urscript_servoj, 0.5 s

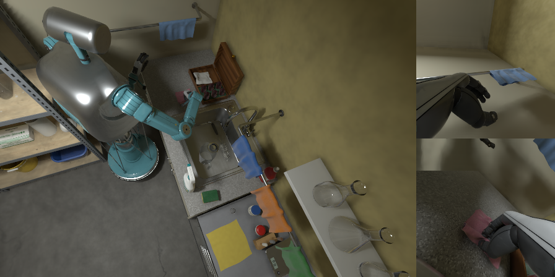R joints 27 45 -40 88 74 -53 -42, 451 -242 16, 2 1 -100, 53 85 2, 0, tips 17 45 121, 21 59 125, 4 57 125. L joints 1 12 -50 96 61 69 -72, 426 101 190, 97 21 -11, -11 -2 -99, 33, tips 15 -23 124, 21 -71 125, 4 -71 125. Torso joints 465. Base. Camera -234 -733 1278, 40 14 -91, 61 -78 15
servoj([0.4677, 0.7794, -0.6931, 1.5310, 1.2946, -0.9200, -0.7392]) # right
rq_move(255) # right
set_thumb([0.017, 0.045, 0.121]) # right
set_index([0.021, 0.059, 0.125]) # right
set_middle([0.004, 0.057, 0.125]) # right
servoj([0.0124, 0.2108, -0.8728, 1.6781, 1.0733, 1.2010, -1.2499]) # left
rq_move(168) # left
set_thumb([0.015, -0.023, 0.124]) # left
set_index([0.021, -0.071, 0.125]) # left
set_middle([0.004, -0.071, 0.125]) # left
set_torso([0.465])
set_base([0.000, 0.000, 0.0000])

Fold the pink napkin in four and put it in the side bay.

servoj([0.4645, 0.7861, -0.6814, 1.5392, 1.3180, -0.9189, -0.7484]) # right
set_thumb([0.019, 0.064, 0.112]) # right
set_index([0.020, 0.040, 0.117]) # right
set_middle([0.004, 0.049, 0.121]) # right
set_thumb([0.015, -0.024, 0.124]) # left
set_base([0.000, 0.000, 0.0004])
